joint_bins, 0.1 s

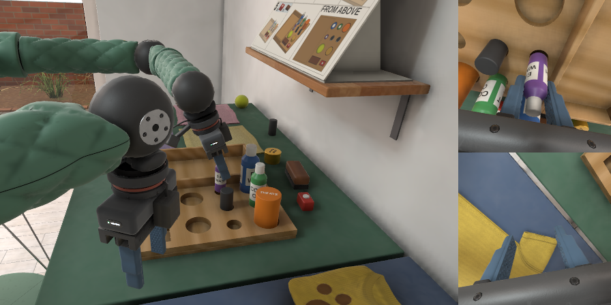R joints 98 88 -89 120 -86 97 -117, 574 -554 131, 0 0 -100, 50 86 0, 54. L joints 89 5 -88 92 69 -90 86, 757 -248 84, 34 -1 -94, 1 100 0, 27. Torso joints 525. Base. Camera 587 -893 460, 24 86 -44, 97 -25 4

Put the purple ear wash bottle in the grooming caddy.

128 128 128 128 128 128 128 125 128 128 128 128 128 128 128 49 128 128 128 128
